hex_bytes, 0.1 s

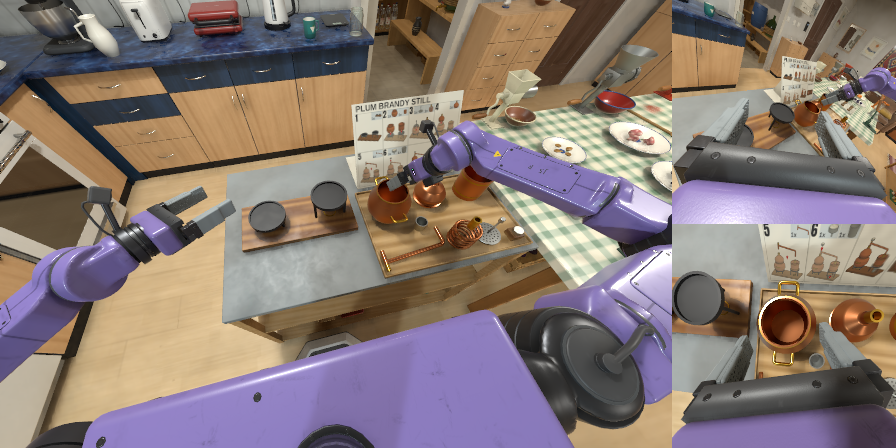R 204 477 456, -22 88 42, 89 0 46, 94. L -249 356 281, 57 19 80, 81 -24 -53, 94. Base. Camera 1448, 0 84 54, 100 0 0

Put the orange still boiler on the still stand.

7FA8007F97EE7E480B000800800800800800800000800800800
